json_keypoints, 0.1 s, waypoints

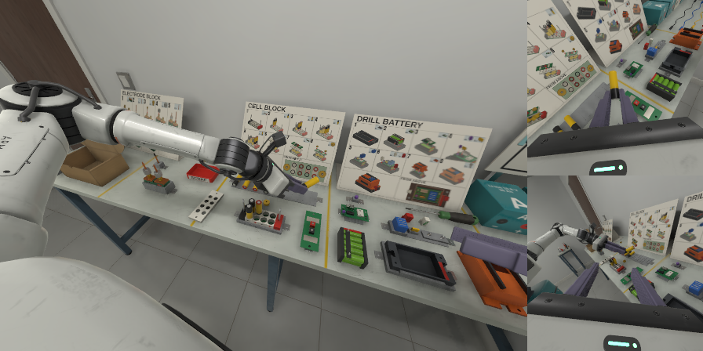R 425 -183 255, 23 94 -25, 78 -33 -54, 77. L 540 117 146, 61 -44 -66, -59 -81 0, 20. Base. Head 27 40. Camera 146 39 515, 68 35 -64, 46 -89 0
{"right": {"points": [397.4, -296.1, 284.8, 387.5, -167.1, 281.3, 462.6, -199.1, 229.3]}, "left": {"points": [467.3, 170.8, 225.0, 528.5, 101.3, 146.2, 552.0, 133.5, 146.1]}, "base": [0.0, 0.0, 0.000], "head": [0.473, 0.696]}

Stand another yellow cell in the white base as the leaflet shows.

{"right": {"points": [407.9, -283.3, 278.2, 402.6, -155.9, 274.0, 466.6, -184.4, 222.8]}, "left": {"points": [462.4, 167.4, 224.4, 526.0, 99.6, 147.9, 539.1, 114.7, 148.0]}, "base": [0.1, 0.0, 0.000], "head": [0.471, 0.697]}
